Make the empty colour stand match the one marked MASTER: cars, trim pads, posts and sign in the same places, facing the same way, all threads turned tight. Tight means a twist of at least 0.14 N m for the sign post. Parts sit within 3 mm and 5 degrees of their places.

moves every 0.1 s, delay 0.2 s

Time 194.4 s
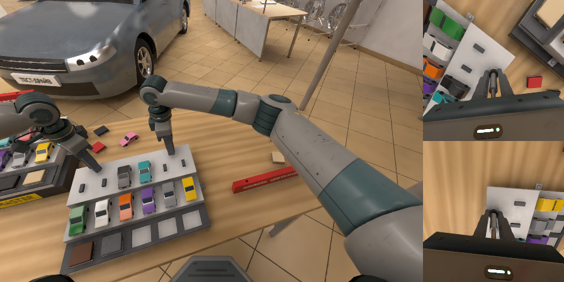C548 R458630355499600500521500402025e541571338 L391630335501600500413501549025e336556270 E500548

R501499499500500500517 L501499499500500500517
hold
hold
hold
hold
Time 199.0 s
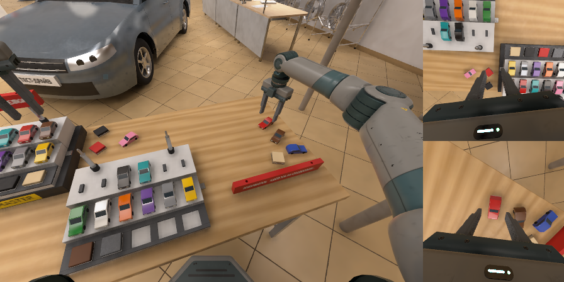C548 R571634412500600500559500419070e600562332 L368575345500600500411500455042e337542273 E500548

hold
R501505499500499500500
R501512499500498500500
R501522499e492511502
R501529499e492513501
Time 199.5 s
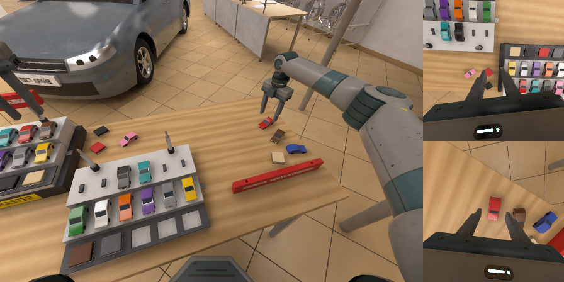C548 R571634412500600500559500419070e600562332 L368575345500600500411500455042e337542273 E500548

R501529499
R500525499
R500516499
hold
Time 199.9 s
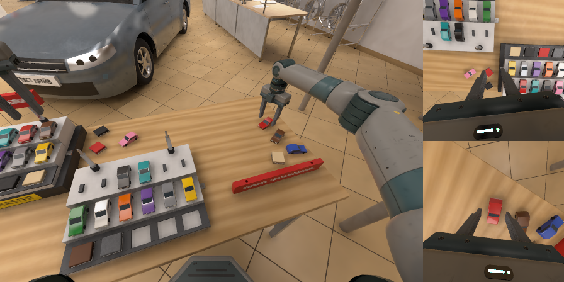C548 R571642412500600500560500420070e599566332 L368575345500600500411500455042e338542273 E500548

hold
hold
hold
R501499498500499500460
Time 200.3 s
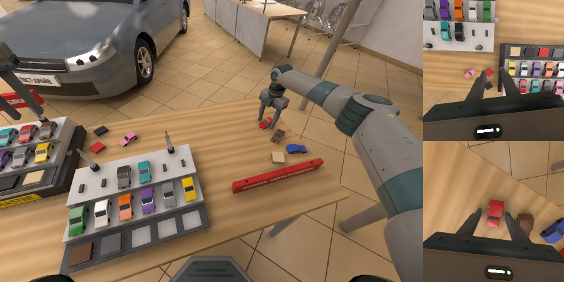C548 R571646412500600500560500420070e598568332 L368575345500600500411500455042e338542273 E500548

R501499498500499500460
R501499498500500500460
R502500498500500500490
R501500499500500500490
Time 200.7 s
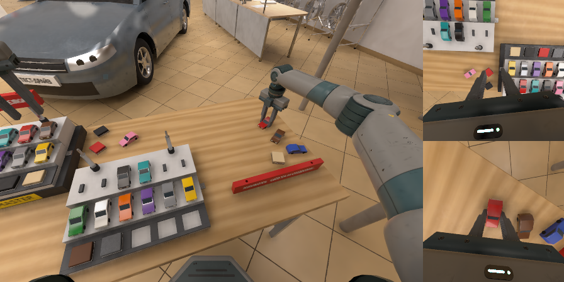C548 R571646412500600500561500421037e598568332 L368575345500600500411500455042e338542273 E500548

R501500499500500500490
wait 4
R499490497
R494480494501498500500
R481468485501494500500
R465462475500489501500
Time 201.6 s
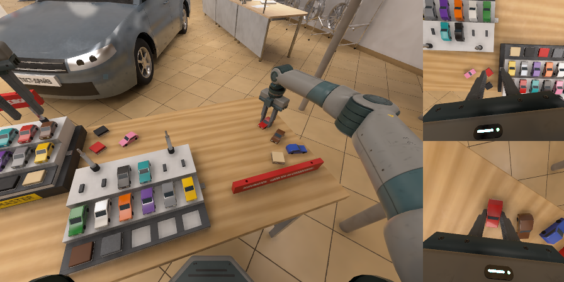C548 R571646412500600500561500421037e598568332 L368575345500600500411500455042e338542273 E500548

R449461464500485501500e507481500
R439463456499481500500
R433464452499479500500
R430465449499478500500
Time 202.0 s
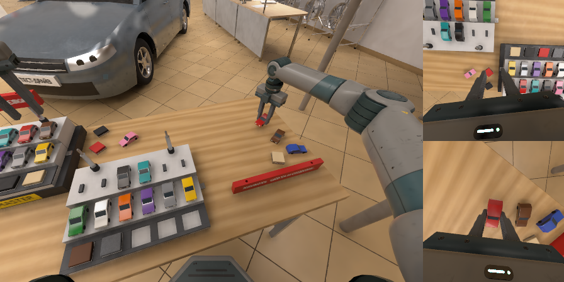C548 R562636406500600501568501426037e602563331 L368575345500600500411500455042e337542273 E500548

R429465449499478501500
R429465449499478501500
R429465449499478500500e469485513
R428465449499478500500e464483514
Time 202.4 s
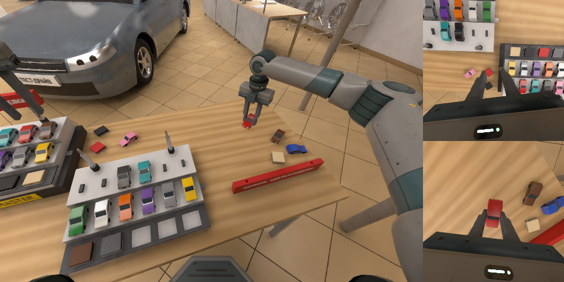C548 R540625392501600501583500444037e601558332 L368575345500600499411500455042e338542273 E500548

R428465449499478500500e458480515
R428466449499479500500
R429465450499479500500
R429465450499478500500
